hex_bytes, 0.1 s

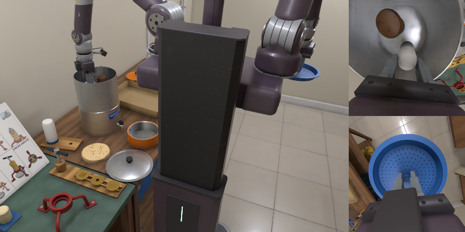R 561 457 1131, 14 97 20, 83 0 -56, 21. L -369 562 1112, 0 100 0, 50 0 -86, 49. Base. Camera 1579, 2 54 84, 100 -3 0

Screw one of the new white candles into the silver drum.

800800800800800800D407FA7F68017FF7FBA9294D800800800
